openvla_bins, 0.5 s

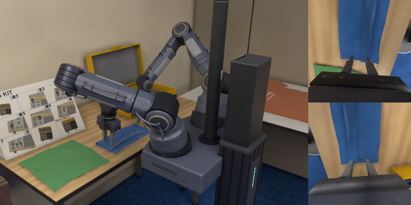R -64 105 1673, -8 90 44, -78 -32 53, 37. L -213 177 1497, -7 90 43, 79 32 -53, 37. Base. Camera 778, 0 -92 -38

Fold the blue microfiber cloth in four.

105 130 149 118 134 115 105 104 130 149 117 133 116 104 128 128 128
